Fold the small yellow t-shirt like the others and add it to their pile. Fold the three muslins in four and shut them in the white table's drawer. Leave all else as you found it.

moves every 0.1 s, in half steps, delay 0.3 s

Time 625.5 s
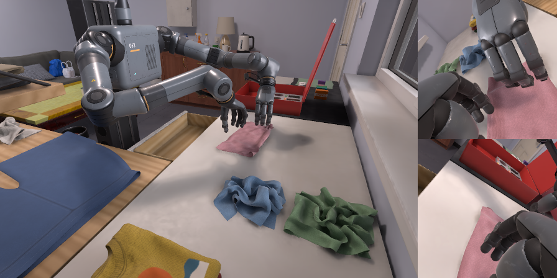C528 R529591450502600503561497579044t517517624i526577625m506577625r485577621e432556405 L559591458498600493523507597044t516484624i526423625m506424625r485424621e515544554

R526516531499482498500 L501518471500518500500
R525514529500484500500 L501520474500518500500
R515516517500490500500 L500520484
R503518505 L500520496500504500500
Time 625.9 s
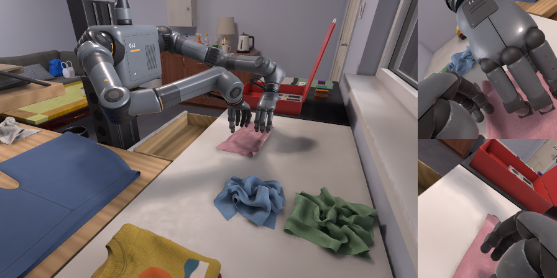C528 R535595456502600503549497587044t517517624i526577625m506577625r485577621e441557411 L559595452497600494537507593044t516484624i526423625m506424625r485424621e512541539

R498516501 L501516502
R498516501 L500516500
R500518500 L501518502
R500518500 L500518500
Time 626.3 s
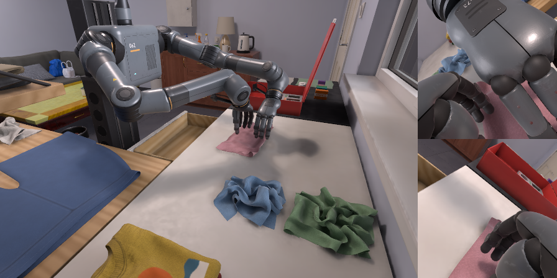C528 R538599459501600503543497590044t517517624i526577625m506577625r485577621e444557414 L559599449496600494544507590044t516484624i526423625m506424625r485424621e509539529

R500512500
L500502500
hold
hold
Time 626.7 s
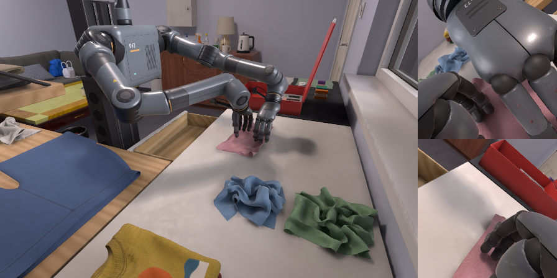C528 R538602459501600503543496590044t517517624i526577625m506577625r485577621e444559414 L559603449496600494544507590044t516484624i526423625m506424625r485424621e507538526

hold
hold
R500498500 L500500500
hold
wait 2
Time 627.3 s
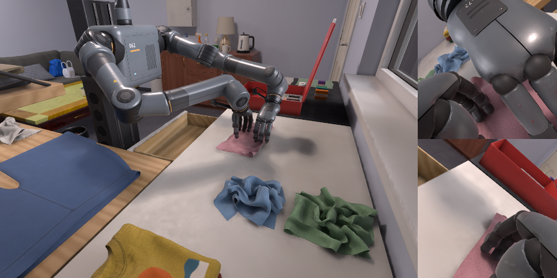C528 R538602459501600503543497590044t517517624i526577625m506577625r485577621e444559414 L559603449497600494544507590044t516484624i526423625m506424625r485424621e506538525

L500502500
R498504501 L500504500
R498506501 L499506498
R500506500 L499506498
R500506500 L500508500500500500500
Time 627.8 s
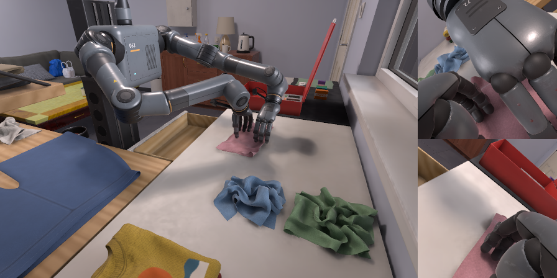C528 R538602459501600503543497590044t517517624i526577625m506577625r485577621e444559414 L559603449497600494543507590044t516484624i526423625m506424625r485424621e506537524

R500508500 Lt501499500
R500510500
L500508500
hold
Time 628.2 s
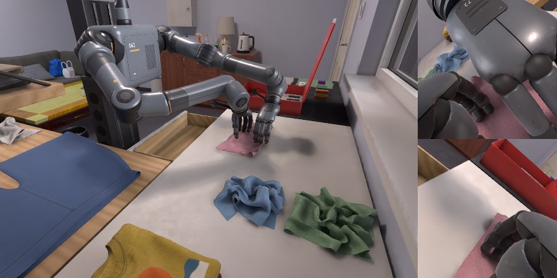C528 R538603459502600503543497590044t516516624i526577625m506577625r485577621e444559414 L559604449498600494543507590044t516484624i526423625m506424625r485424621e505537523

hold
R500508500t501501500
Lt502499500
Rt501504500i500498500m500499500r500495500 L500510500t501496500i500502500m500501500r500504500
Rt501513498i499493499m500496499r501494500 Lt501488498i500506499m500504499r501506500
Rt502522496i499488498m500493499 L500508500t502481496i499511498m500506498
Rt502522495i499488497m500493498r500496500 Lt502481496i499510498m500506498r500504500
Rt502516496i499491498m500493499r500496500 Lt501486497i499509499m500506499r500504500
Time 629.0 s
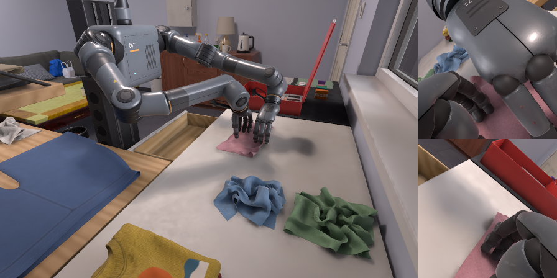C528 R538603459502600502543497590043t516517623i526576625m506577625r485575621e444559414 L559604449498600494544506590042t517483624i526424625m506424625r485426621e505537523

R500504500t500504500i500496500r501494500 L500504500t500496500i500504500m500504500r500504500
R499504498t499496502i500500501m500498501 L498504501t499503502i500500501m500502501r500505500
R499506498t499493503m500499501r500495500 Lt499506502m500501501r500504500
Rt499493502i500502501r500496500 Lt499506502m500501501r500504500
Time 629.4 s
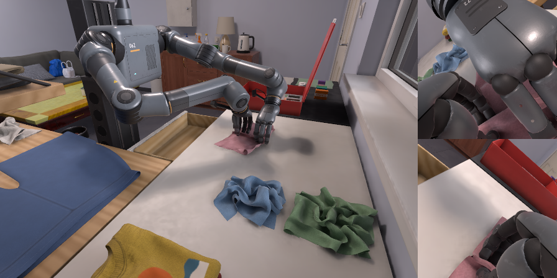C528 R538604460501600503543497590009t519540619i525563622m506568623r485569621e444559415 L559605449497600494543507590012t518462620i525436623m506432623r485432621e505537523

Rt499494502 Lt499506502r500503500
R499510498t499494502i500502501r500498500 Lt499506502i500499500
Rt499494502 Lt499507502r500502500
Rt499493502i500502501 Li500499501
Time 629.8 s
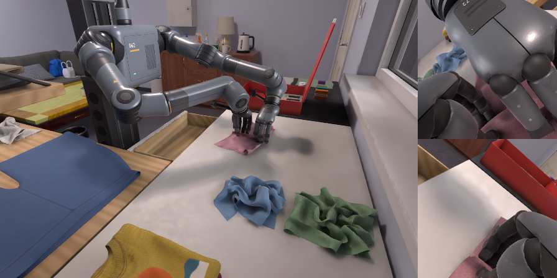C528 R538604460502600503543496590012t518536621i525563623m506566624r486563621e444559415 L558605449497600493543507590013t518464621i525435624m506433624r486437621e505537523

R501508497r500499500
Rm500500501 Lt500506502
Lm500501500
hold
Lr500501500
Rt500494502i500502501r500501500 Lt499506502r500499500
Rt500492502i500504501m500502500r500504500 Lt499508502i500498500m500498501r500496500
Rt500490502i500505501m500504500r499509500 Lt499510502i500496500m500495501r499491500
Ri501505500m500504500r499509500 Lt499511501i500495500m500495500r499491500
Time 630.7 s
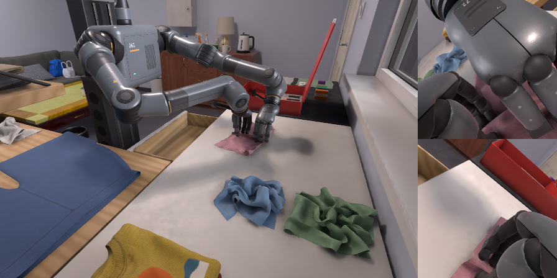C528 R538603460502600503543496590016t517533622i525565624m506566625r486561621e444559415 L558604449497600493544507590015t517466622i525434625m506435624r486439621e505537523

Rt499490501i500505500m500503500 Lt499512501
Rt499489501 Lt500512501
Rt499489501 Lt500512502
R499510498t499489501i500499500 Lt500511502
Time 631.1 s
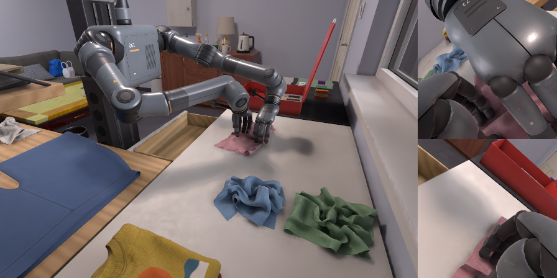C528 R538603460502600503543496590024t517529623i526570625m506570625r485570621e444559415 L558604449497600493544507590025t517471622i526429625m506430624r485430621e505537523

Rt500490501i500499500 Lt500511502
Rt500491501
Lt499510501
Rt500493502
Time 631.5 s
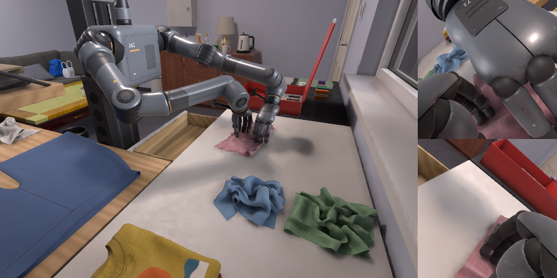C528 R538603460502600503543497590031t516523623i526571625m506571625r485571621e444559415 L558604449497600493544507590030t517476623i526429625m506429624r485429621e505537523

Rt500496501r500498500
Rt501504500i500497500m500498500r501494500 Le503520512
Rt501511498i500494499m500496499
R501510497t501511498i500494499r500495500
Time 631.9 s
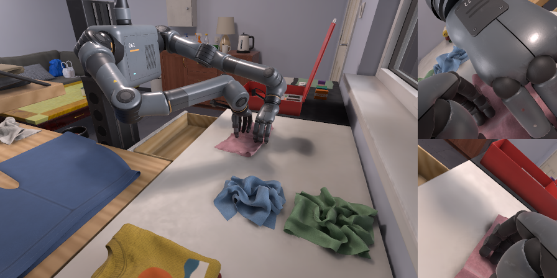C528 R538603460502600503543497590033t516521624i526570625m506571625r485571621e444559415 L558604449497600493544507590033t517478623i526429625m506429624r485429621e505537523

R502510499t501507499r500497500 Lt500503501i500501500r500502500
Rt500501500i500499500m500499500r500497500 Lt500495499i500504499m500501499r501506500
Rt500498501 Lt500489498i500506498m500503499
Rr500498500 Lt500489498i500506499
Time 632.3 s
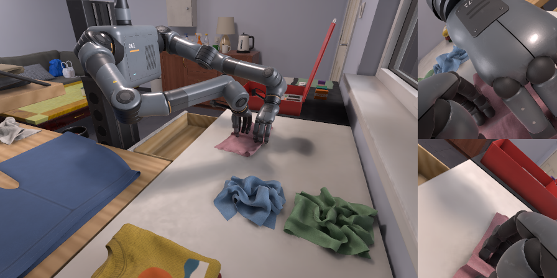C528 R538603459502600503543497590019t517530622i525565624m506567624r486564621e444559414 L558604448497600494544507590034t517479624i526429625m506429624r485429621e505539524

Rt500497501i500502501r500501500
R500510500t500496501i500504501m500502501r500505500 L497508499t500497500r500502500
R498508501t499494501i500505501m500504501r499508500 Lt500500501i500500501m500501501r500502500
Ri500505500r499507500 L497508502t500502501r500502500
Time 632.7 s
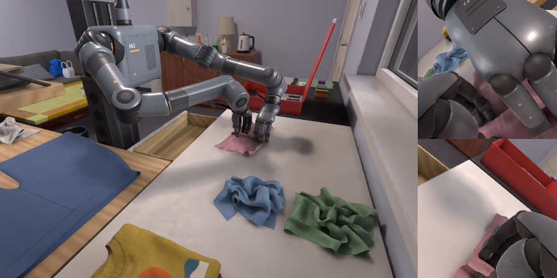C528 R538603460502600503543497590020t517529622i525565624m506567624r486562621e444559414 L559604449498600494543507590019t517470622i525435623m506432623r486435621e506539524

R497510499t500493501i500504500 Lm500502500r500502500
Rt500495501i500501500m500499500r500499500 L497510502m500502500r500503500
R496508498r500499500 Lt501503501m500501500r500501500
Rt500499501r500496500 Lt502504501i500498500m500499500r500496500
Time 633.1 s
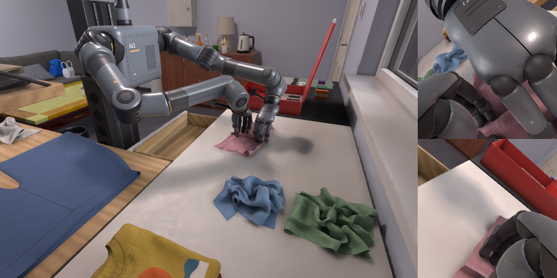C528 R538603460502600503543497590026t517527623i526570625m506570625r485570621e444559414 L558604449498600494543507590018t516469622i525435624m506433624r486437621e507542528

R497510499t501505499i500497499m500498499r500495500 L498508501t502506501i500496500m500497500r499493500
Rt501510498i500494499m500497499 Lr499493500
Rt501508499i500495499 L499510503t502506501
R500508500t501506499 Lt502503501i500501500m500501500r500501500
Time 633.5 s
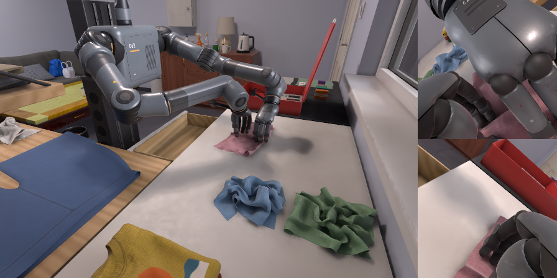C528 R537603460502600503543497590025t516527623i526569625m506569625r486567621e443560414 L558604449498600494544507590021t515470622i525434624m506433624r486435621e507543529

Rt502510497i499493498m500496499r500498500 Lt502497500i500503499m500501500r500505500
R500508500t501509498i500494499 L499510503t502489498i499507498m500503499
Rt501504500i500497500m500498500r500498500 Lt503481494i499511497m500505498
Rt500497502i500501501r500498500 Lr500502500
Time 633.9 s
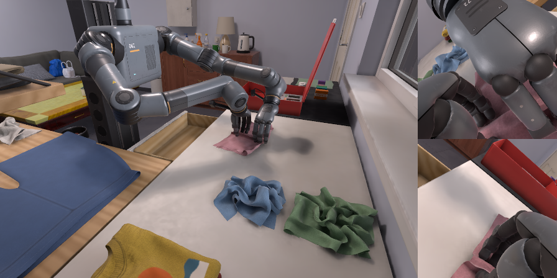C528 R537604460502600503543497590011t517537621i525564623m506566624r486564621e443560414 L558604449498600494544507590022t516471622i525433624m506432624r486433621e507543529

R499508498t500496502m500500501r500497500 Lt501492498i500504499m500503500r500502500
Rt499495502i500502501r500497500 L500504500t500502502i500500501r500503500
Rt499495502 L500506500t500505503i500498501m500500501
Rt499494501r500498500 L500508500t499506503r500503500
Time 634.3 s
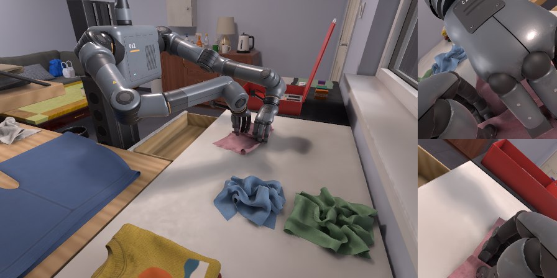C528 R537604460502600503543496590005t518540621i525561623m506563624r486561621e443560414 L558605449497600494543507590001t518457618i525441622m506437622r486437621e507544529

Rt499494502i500502501 Lt499506502i500498501m500500501
Lt499506502i500498501r500502500
R499510498t499495502r500501500 Lt499507502i500498501m500499501r500500499
Rt499494502r500503500 L499510503t499510503i500497501m500499501r500496500
Rt500493502r500504500 Lt499511503
R499510498t500495502r500502500 Lt499509503i500497501m500500501r500499500
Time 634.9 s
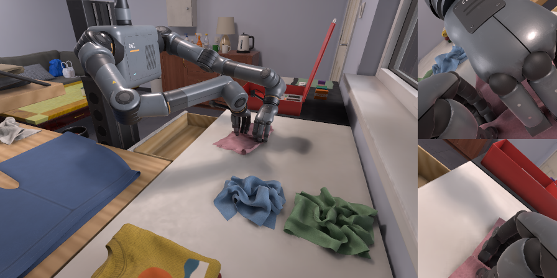C528 R537603460502600503543496590008t517538622i525562624m506563624r486559621e443560414 L557605449497600493544507590004t518459621i525440623m506438623r486441621e507544529

Rt500498500r500498500 L500510504t500505502i500499500r500503500
Rt501506498i500496499m500498499 Lt501494498i500506498m500503499r500504500
R497510499t501513496i499492498m500496499r500497500 Lt503483493i499512496m500506497
Rt502517494i499490497m500495499 Lt503479491i499514495m500507497
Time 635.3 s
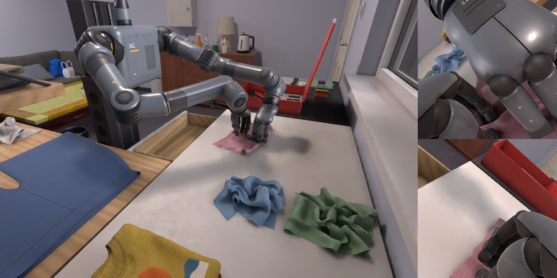C528 R537603460502600503543496590009t517537622i525562624m506563624r486561621e443560414 L557605449497600493544507590008t517462621i525437624m506438624r486439621e508545531

Rt503523488i499486494m500493497 L501506502t504477489i499514495m500507498r500501500
Rt504525487i499484494m500492497r500498500 Lt504476488i499515494m500507498
Rt504525486i499483493 L499508503t504476487i499516493m500508497r500502500
R497510499m500491497 Lt504475487i499518493m500508497r500502500
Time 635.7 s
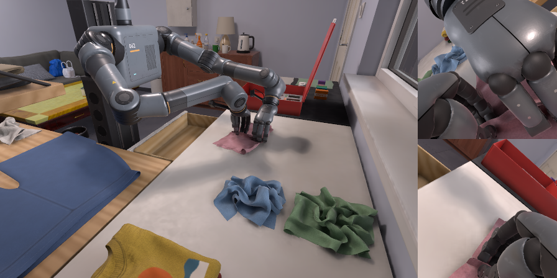C528 R537604460502600503543496590000t517544621i525559623m506560623r486558621e443560414 L557605449497600493544507590000t517456620i525441623m506441623r486442621e508545531

Rt505525487i499482493r500499500 Lr500502500
R497508499m500490496 L498510501m500508497
Rr500499500 Lt504475486i498519492m500509496r500502500
R497510499t505525486i498481492m500489496r500498500
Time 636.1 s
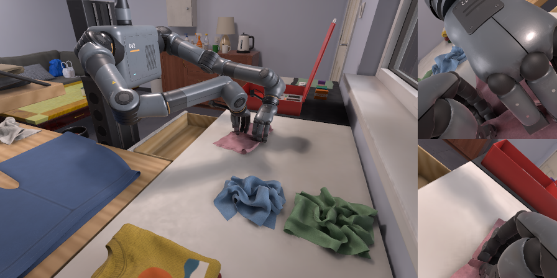C528 R537604460502600503544496590000t516545620i525559624m506561624r487557621e442560414 L557605450497600493543508590000t517456620i525441624m506441623r487444621e508546532

L499508503
hold
hold
Rt505526486 L501510502
